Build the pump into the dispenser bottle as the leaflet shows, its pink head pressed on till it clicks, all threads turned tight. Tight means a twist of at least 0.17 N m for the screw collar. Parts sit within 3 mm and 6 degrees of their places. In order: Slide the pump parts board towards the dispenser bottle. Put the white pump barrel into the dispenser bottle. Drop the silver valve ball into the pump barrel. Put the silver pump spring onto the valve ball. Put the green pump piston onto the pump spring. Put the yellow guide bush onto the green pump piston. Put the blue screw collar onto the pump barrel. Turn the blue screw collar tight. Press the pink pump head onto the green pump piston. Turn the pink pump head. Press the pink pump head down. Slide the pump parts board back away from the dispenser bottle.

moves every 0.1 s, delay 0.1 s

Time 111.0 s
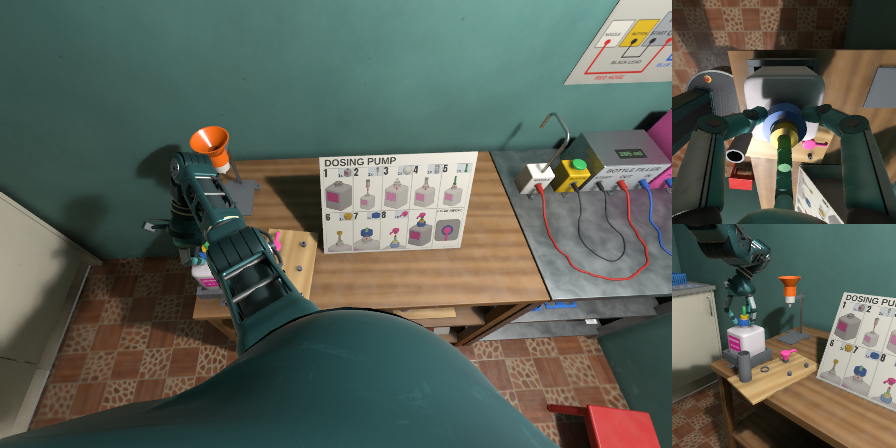C558 R420678342501600500554499584046t500469653i528516652m473516652e464614302 E508558

R501500500500555500500
R501500499500555500500
R500500499500555500500
R500500499501555500500
R500500499501553500500
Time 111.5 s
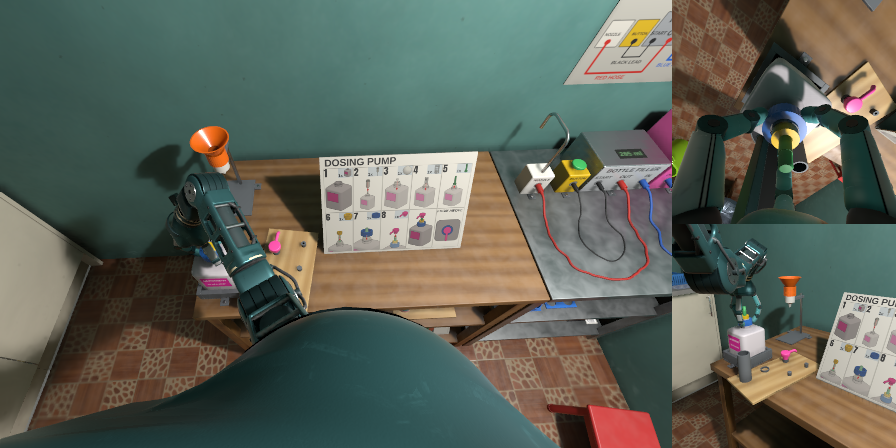C558 R420679342500600499600500503045t500470652i527516652m474515652e473630288 E508558

R500500499501546501500
R499500500500536501500
R499500500500521500500
hold
hold
